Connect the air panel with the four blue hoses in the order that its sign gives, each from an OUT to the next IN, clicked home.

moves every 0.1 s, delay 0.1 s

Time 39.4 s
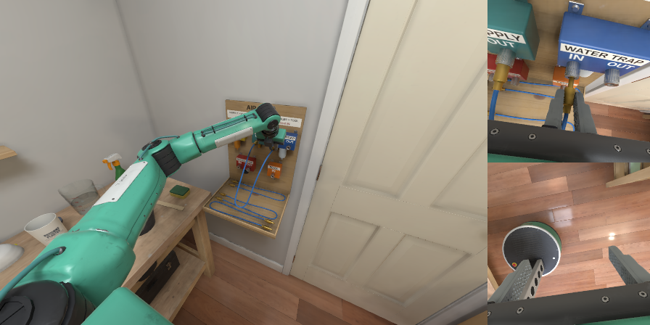C531 R636595253501600500590500456110e621493173 L537588422525582552590500457015e439565362 E526532

L506500513502500499500
L506501515
L506501517
L505501515
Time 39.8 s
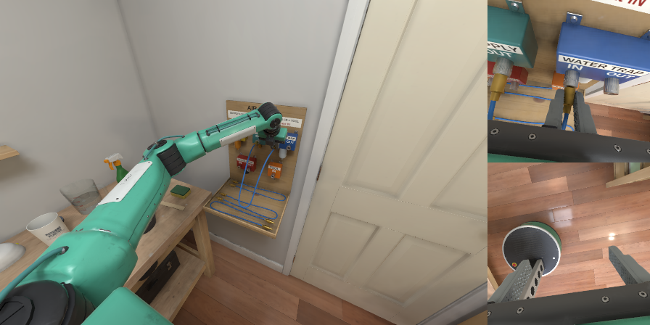C531 R637594254501600501590500456110e622493175 L539588427525582551590500457015e444565363 E526532

hold
L503501511
L501500507503499499500
L500500503502499499500
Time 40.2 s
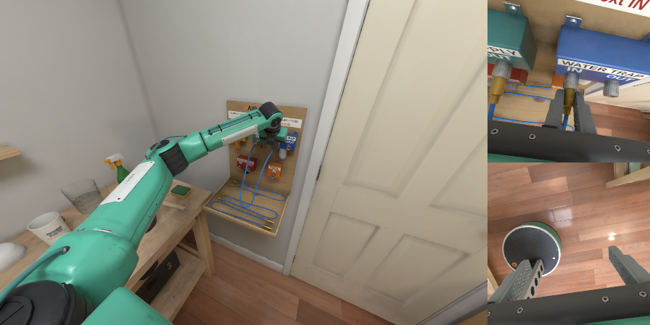C531 R637594254501600501590500456110e622493176 L540588428524583550590500457015e445565364 E526532

L499499500
L499499499
hold
hold
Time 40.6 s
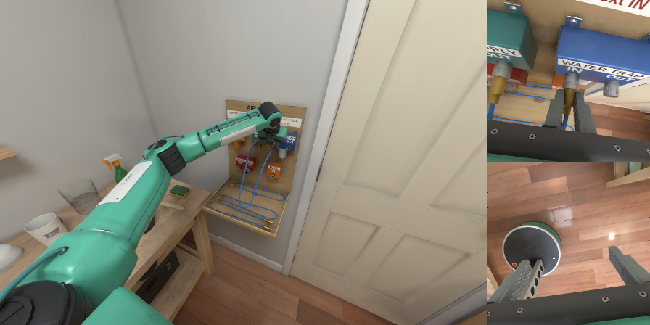C531 R636595254500600500590500456110e621493174 L538588426524583551590500457014e443565362 E526532

hold
L499499500501500499530
hold
L499499499
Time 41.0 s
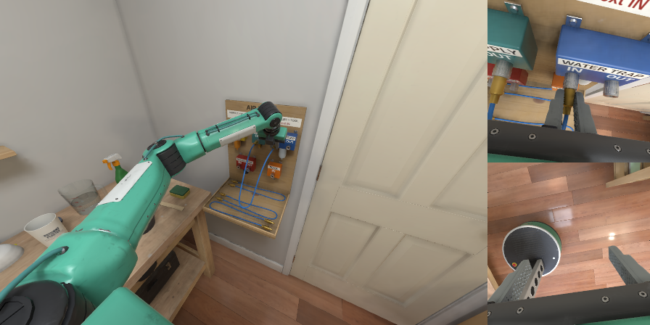C531 R636595253501600500590500456110e621493173 L538588426525582551590500457016e442565362 E526532

L499499499500500500500
hold
hold
L497498496
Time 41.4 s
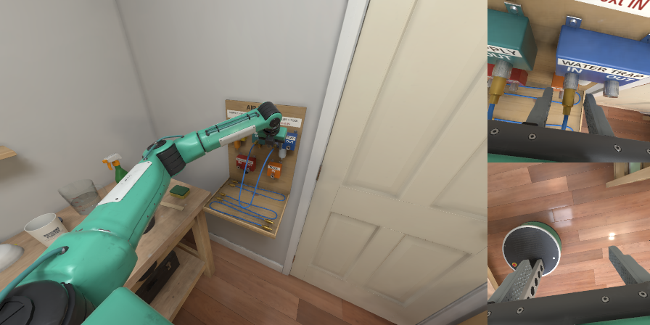C531 R636595253501600500590500456110e621493173 L538588426525582552590500457044e442565362 E526532

L495495492e495497500
L490492486e489495499
L483489479e481496498
L473490474501501500500e469501496
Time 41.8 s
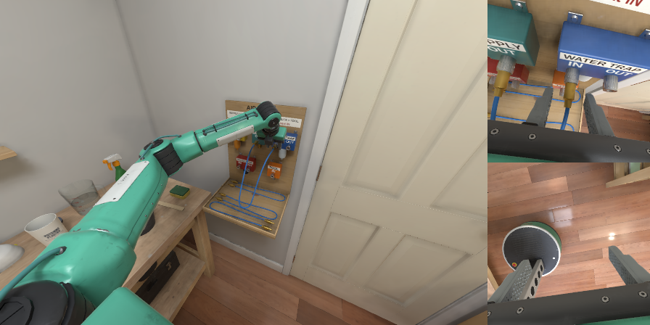C531 R636595253501600500590500456110e621493173 L537586423525582552590500457044e439564362 E526532

L464492473e460501493
L456498476501499499500
L450503481501498499500
L448508487500498500500
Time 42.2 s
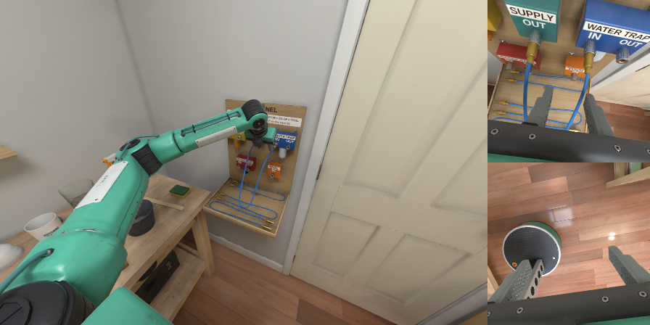C531 R636594253500600500590500456110e620493173 L523583412525581553590500457044e423564359 E526532

L447510491500497500500
L448514494501496500500
L451518496501496500500e458504478
L455525501500496500500
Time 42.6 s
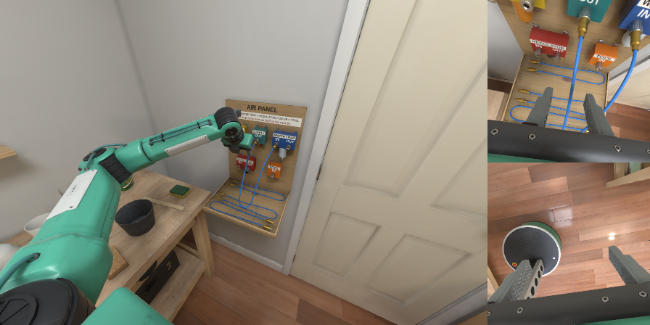C531 R636594253501600500590500456110e621493173 L501588408524580555592500461044e402567351 E526532

L462531506501495499500
L470538512501494500500
L477543517501493500500
L482546521501491500500
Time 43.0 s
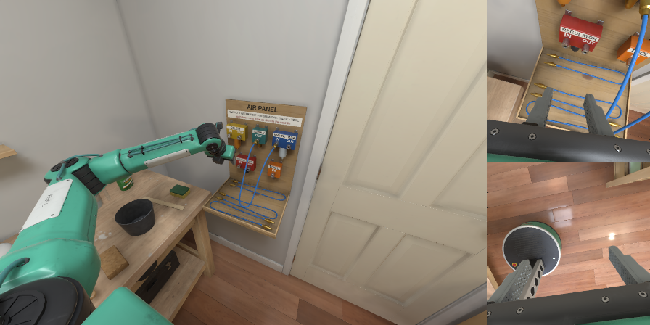C531 R636594253501600500590500456110e621493174 L484601411520579558595500468044e389571343 E526532

R500500499 L486546522501490500500
L490546522501489500500e510514505
L493547523501488500500e515514508
L496546524501487500500
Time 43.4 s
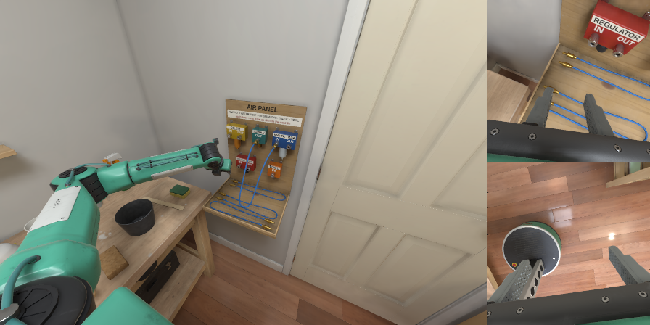C531 R636594253501600500590500456110e621493173 L478622420511578561598500482044e390578343 E526532

L499546525501486500500
L502543527501485499500
L506540530501485500500
L510536531501484500500
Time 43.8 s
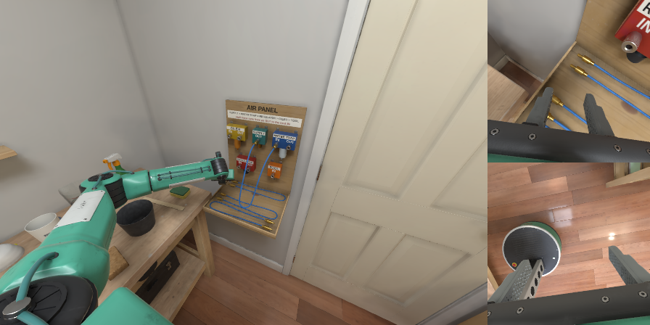C531 R636595253501600500590500456110e621493174 L477642432499578563600500502044e400586348 E526532

L514530530501484500500e552517517
L515525527501484500500
L514518522501485500500
L510514514500488500500
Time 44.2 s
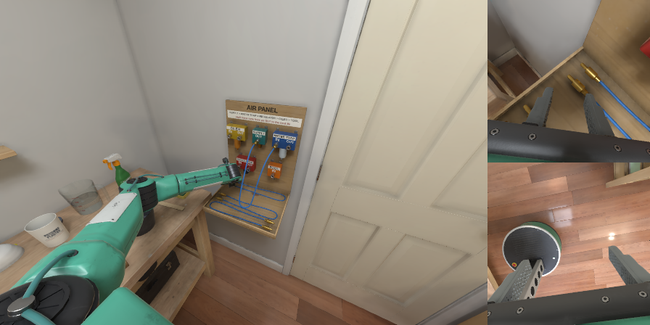C531 R636595253501600500590500456110e621493173 L482656445484577562597500526044e420594354 E526532

L506507508500492500500
L503503503501496500500
hold
hold
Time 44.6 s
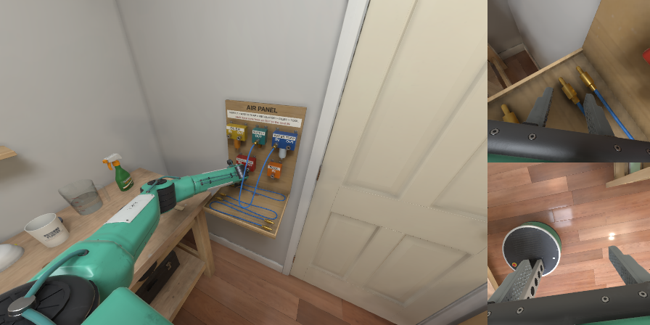C531 R636595253501600500590500456110e621493173 L485661450476577560593500538044e432597355 E526532

hold
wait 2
L500498500
hold
L500498500
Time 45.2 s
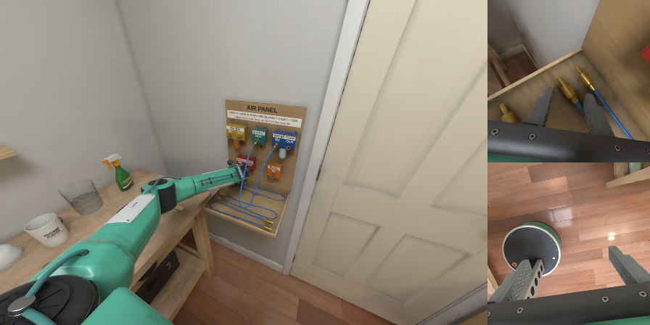C531 R636595253501600500590500456110e621493173 L485661450476576560593500538044e432597355 E526532

hold
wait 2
L499503502500500500496
L499508505500501500500
L499512506
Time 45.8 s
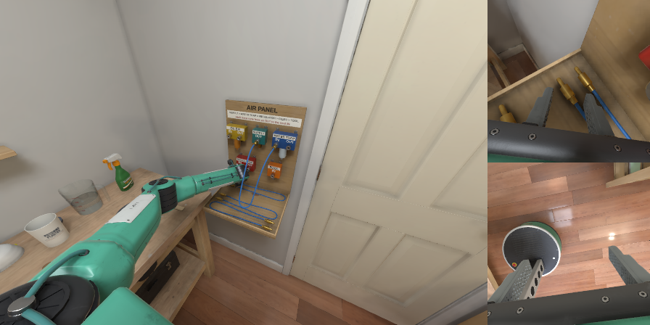C531 R636595253501600500590500456110e621493173 L485661451476576560593500538041e433598355 E526532

L498514506501501500500
L498511504
L498507501
L499503500
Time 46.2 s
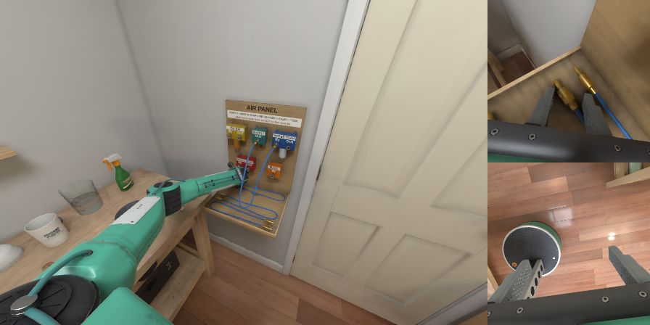C531 R636595253501600500590500456110e621493173 L485667453477576561593500536040e436600355 E526532

hold
hold
hold
L499501499500500500460
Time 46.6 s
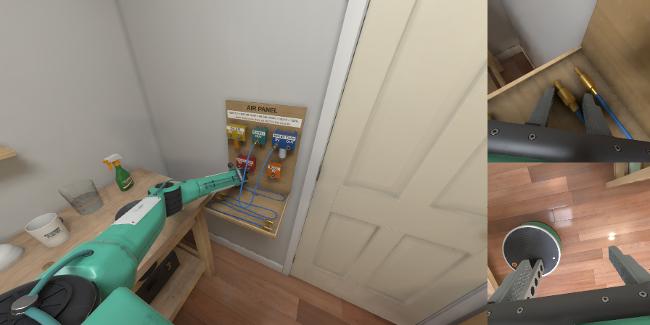C531 R636595253501600500590500456110e621493174 L485667454476576561593500536041e437600355 E526532

hold
hold
hold
hold
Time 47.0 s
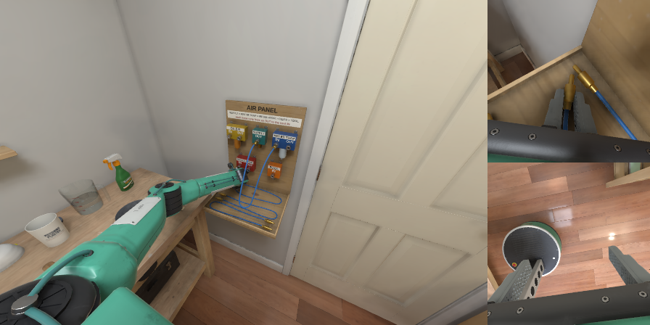C531 R636595253501600500590500456110e621493174 L485667454476576561593500536015e437601355 E526532

hold
hold
hold
L497496497
L493490494
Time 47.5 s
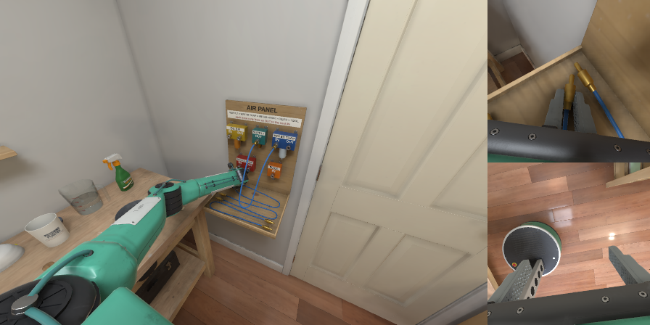C531 R636595253501600500590500456110e621493174 L485667453476576561593500536014e437600355 E526532

L487479491e479489501
L482470486e470484500
L477462482
L476458479
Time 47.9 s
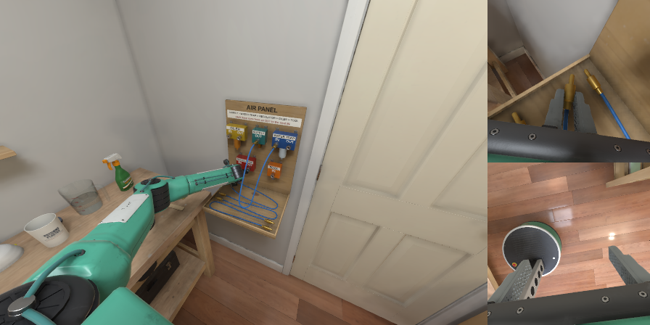C531 R636595253501600500590500456110e621493173 L479658449476576561593500536014e427596355 E526532

L477456476499501500500
L480456473
L484457470500501500500e467480491
L488458466500502500500
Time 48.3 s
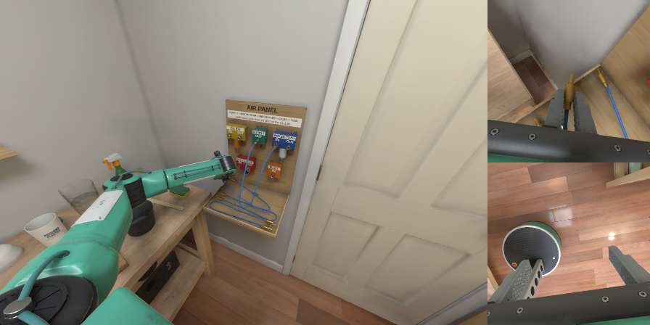C531 R636595253501600500590500456110e621493173 L470640438477576561594500535014e410589351 E526532

L492458464500504500500
L497459463500506500500
L502459462500508501500
L506460461499510501500
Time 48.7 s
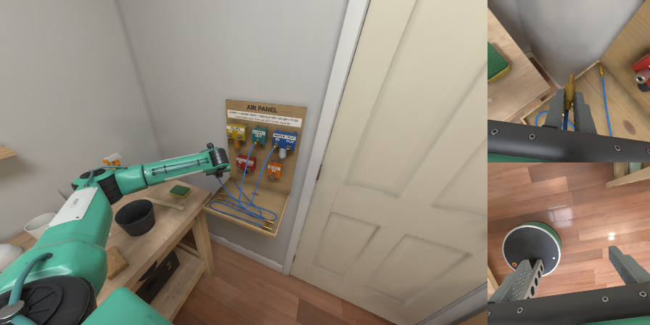C531 R636594253501600500590500456110e621493173 L468623423482576563596499528014e397581347 E526532

L512462463499512500500e488484494
L517464465500513500500
L525467468500514500500
L533470472500515500500
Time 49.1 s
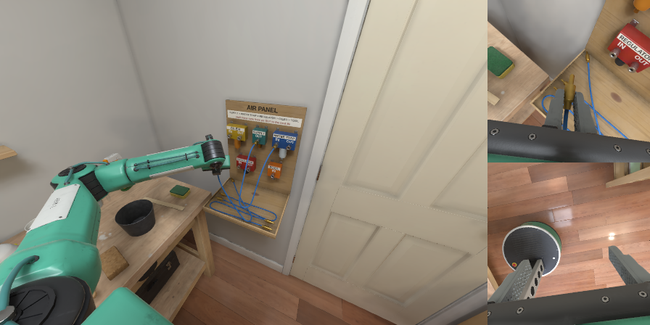C531 R636595253501600500590500456110e621493174 L474607408493576565599500511014e390575343 E526532

L539471477500516500500
L543473481500517500500
L545475487500517500500e523492515
L546477492500515500500e529491517
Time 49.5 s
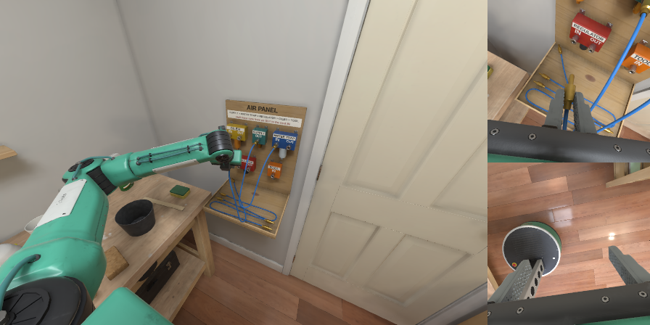C531 R636595253501600500590500456110e621493174 L491596399508576564599500487014e395573347 E526532

L549479495500513500500e536493519
L551482497500511500500e540494519
L552486496500509499500
L552488494500507499500
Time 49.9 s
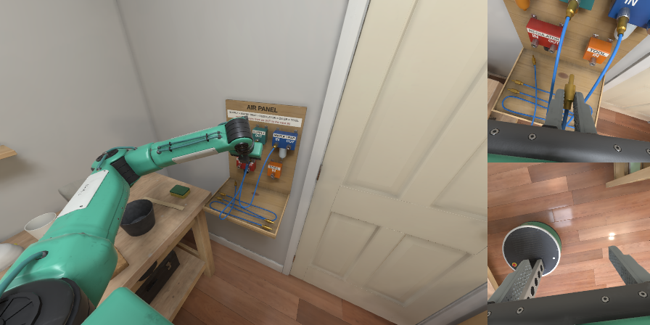C531 R636594253501600500590500456110e621493174 L512588397520576561595501469014e410569355 E526532

L552490493500506500500
L551491494500505500500
L545494499500504499500e543494508
L539497506500503499500
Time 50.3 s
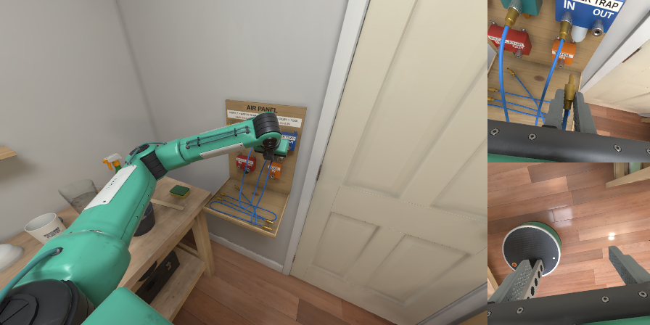C531 R636595253501600500590500456110e621493174 L535584395525577559592500461014e430568360 E526532

L528501516500502500500
L521504523
L513507525500501499500
L509506523
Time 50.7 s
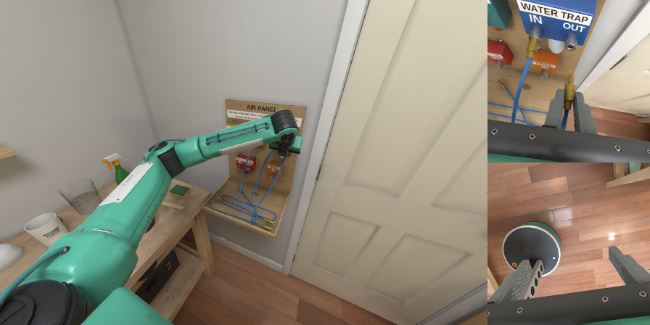C531 R636594253501600500590500456110e620493173 L547585403526577558591500458014e443567362 E526532

L505504516
L503502510501500500500
hold
hold
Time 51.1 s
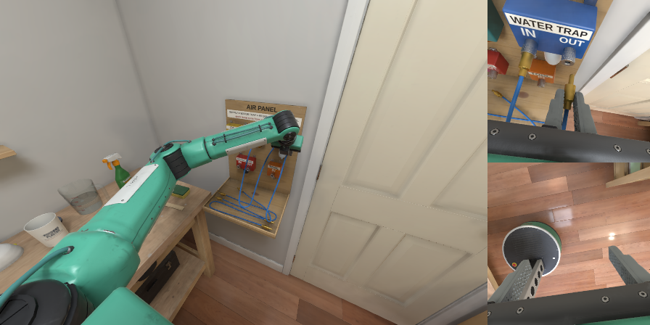C531 R636594253501600500590500456110e620493173 L550587409527577558591500458014e446568362 E526532

L498499499
hold
hold
hold
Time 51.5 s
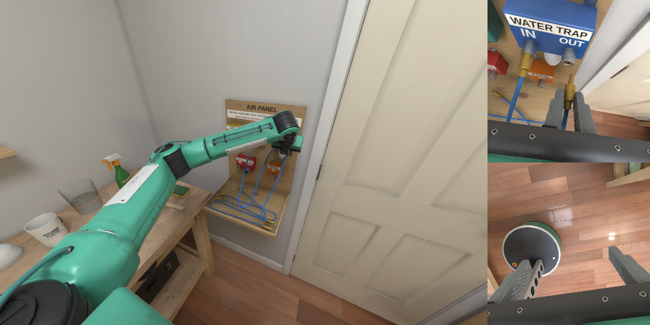C531 R636594253501600500590500456110e620493173 L550587409527576559591500458014e446568362 E526532

L498499499
hold
L498499499
hold
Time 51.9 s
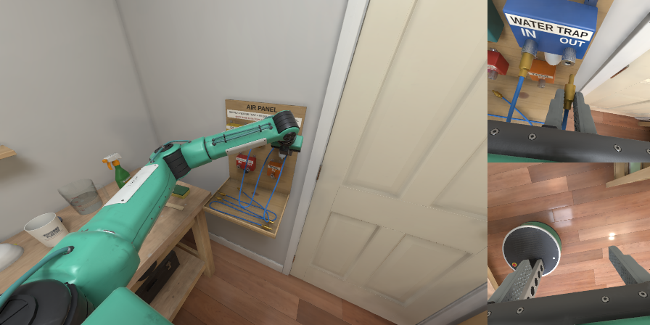C531 R636594253500600500590500456110e620493173 L550587409527576559591500458014e446568362 E526532

hold
hold
hold
hold
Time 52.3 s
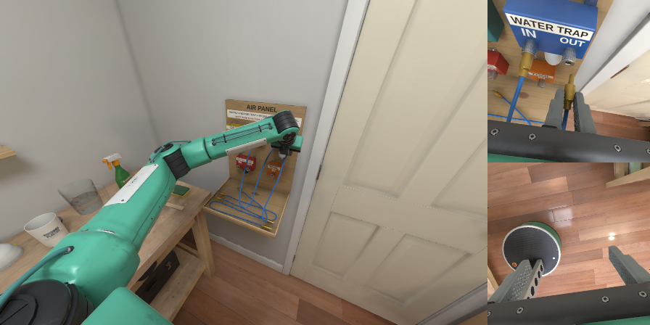C531 R636594253500600500590500456110e620493173 L550587409527576559591500458014e446568362 E526532

hold
hold
L497499503
L497498508
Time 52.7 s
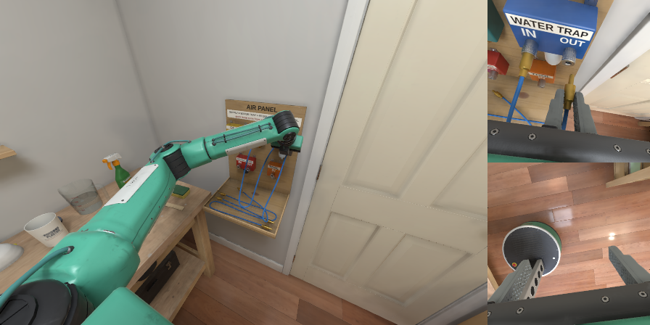C531 R636594253500600500590500456110e620493173 L550587409527576559591500458014e446568362 E526532

L498498511
L499498512501501499500e502498500
L502498512e504498500
L503499511e506498500
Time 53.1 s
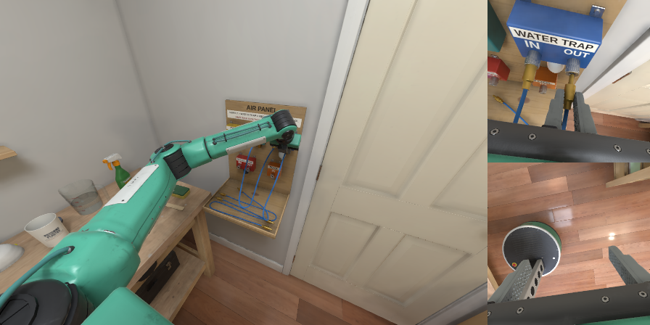C531 R636595253501600500590500456110e620494173 L549588415528576559590500457015e446569362 E526532

L504500511501499500500
L506500516502499499500
L507501517
L506501518503500498500
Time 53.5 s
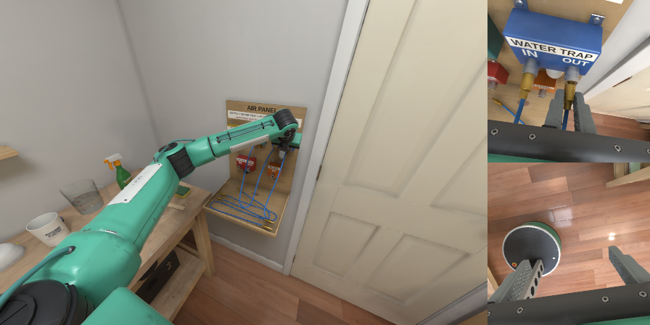C531 R636594254501600501590500456110e621493175 L552587418527577558591500457015e450568363 E526532

L506501518
hold
L502501510502500499500
L500500506
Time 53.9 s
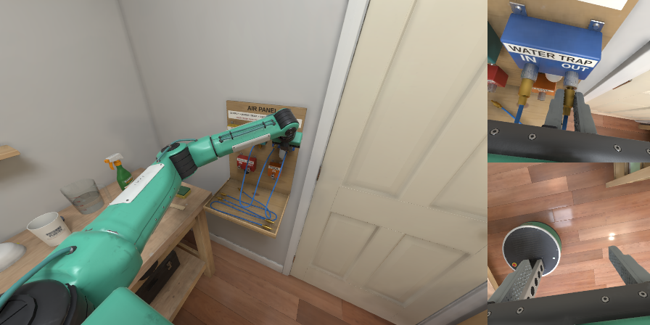C531 R637594254501600501590500456110e622493176 L553587420527576558591500457015e452568364 E526532

L499500502501500499500
L498499499
L498499498
hold
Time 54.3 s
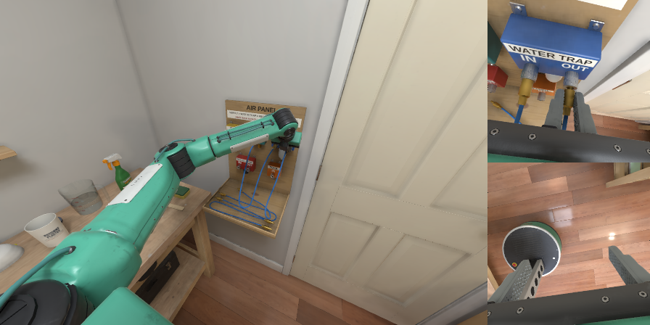C531 R636595254500600500590500456110e621493174 L551587419528576559590500457014e450568362 E526532

L498499498500500500500
hold
L498499498500500500510
L498499498500500500507
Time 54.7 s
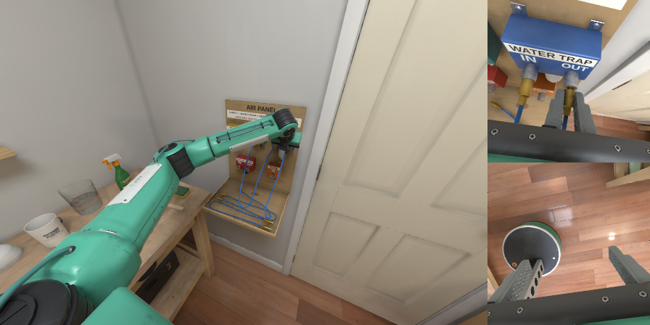C531 R636595253500600500590500456110e620493173 L551587418528576559590500457014e449568362 E526532

hold
hold
L498499499
L496501495497500502500
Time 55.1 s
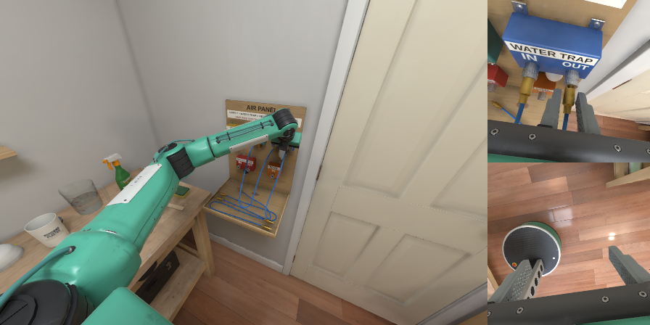C531 R636595253501600500590500456110e621493173 L551587418528576559590500457021e449568362 E526532

L494503489494500503500
L494504486493501503500
L494504487493501503500
L495502492
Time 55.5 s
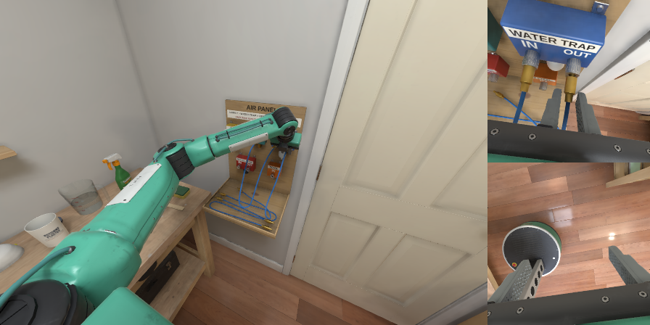C531 R636595253501600500590500456110e620493173 L549589414525581552590500457021e449568362 E526532

hold
hold
hold
L499499499500500500479
hold
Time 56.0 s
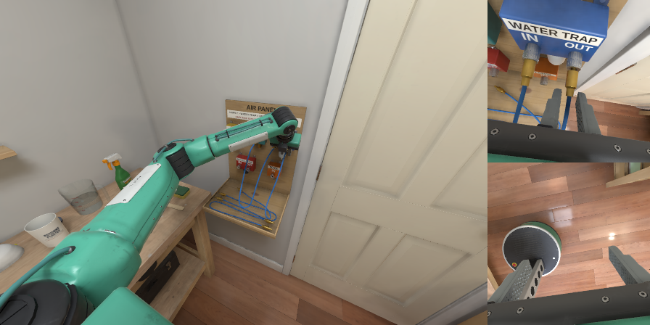C531 R636595253501600500590500456110e620493173 L549589413524583550590500457021e449568362 E526532

hold
L498499500
L499499501
L500499504
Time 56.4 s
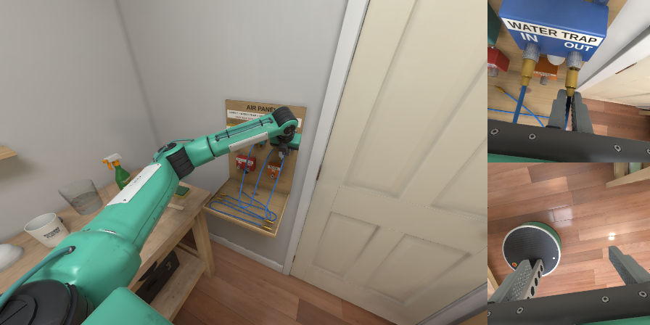C531 R636595253500600500590500456110e621493173 L549589413524583550590500457009e449568362 E526532

L502499508
L504500514
L506501517501499499500
L506502519
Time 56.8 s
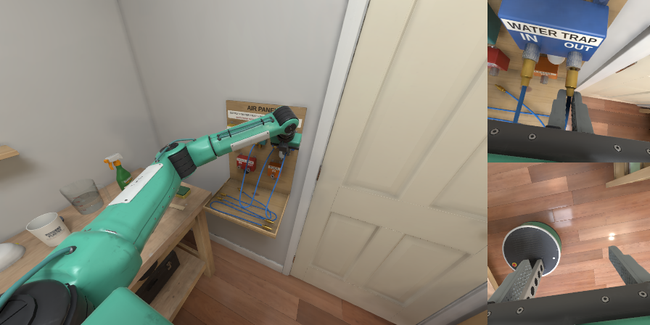C531 R637594254501600501590500456110e622493175 L550589415523584549590500456009e452568364 E526532

L505503517
L502502511
L499500504e494498500
Re500500500 L498500500
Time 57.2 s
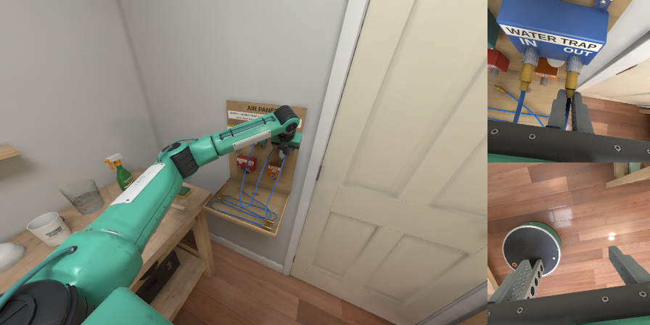C531 R637595254501600501590500456110e622493176 L551589416523584549590500457009e453568363 E526532

L497499498
hold
hold
hold
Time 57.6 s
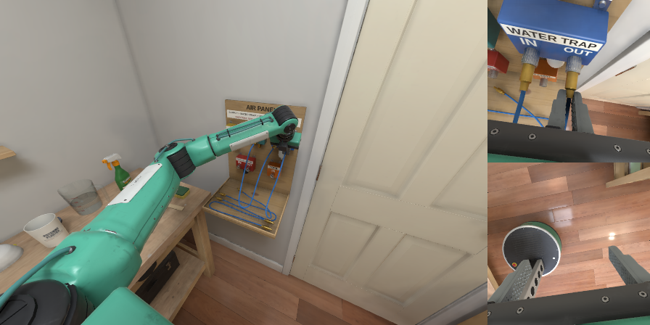C531 R636595253500600500590500456110e621493173 L549589414524583550590500457009e450567362 E526532

hold
L498499498500500500515
hold
hold
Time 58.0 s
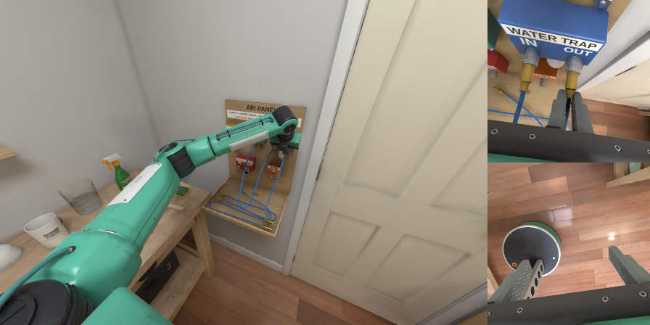C531 R636595253500600500590500456110e620493173 L549589414524583550590500457017e450568362 E526532

hold
L497498498
L495495493
L488492488500499500500e489495500
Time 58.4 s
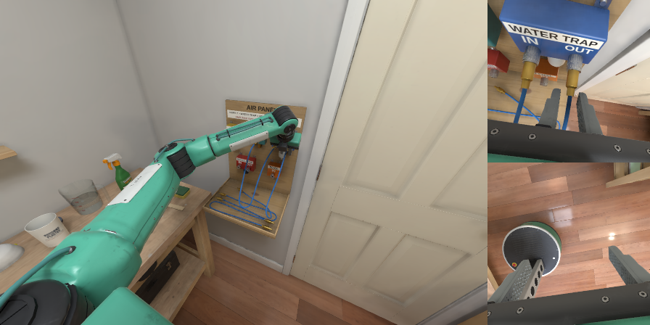C531 R636595253501600500590500456110e620493173 L549589414524583550590500457024e449568362 E526532

L477491485499499500500
L465492485499498501500
L454496486498496501500
L447499490498495500500
